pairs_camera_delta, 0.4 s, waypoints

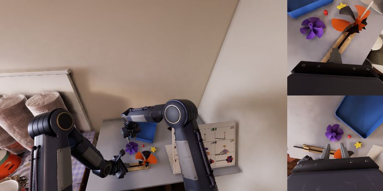R -79 295 732, 0 82 57, 90 -25 36, 32. L -100 448 691, 45 46 77, 64 44 -63, 0. Base. Camera 794, 0 -82 -57

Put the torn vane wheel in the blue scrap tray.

R: position x=+58 y=+20 z=-74 rotation rx=-0.2 ry=+10.4 rz=+7.2 | L: position x=+0 y=+2 z=+1 rotation rx=-0.3 ry=-0.2 rz=+0.1 grip=+1 | base forward=+0 left=+0 turn_left=+0.0
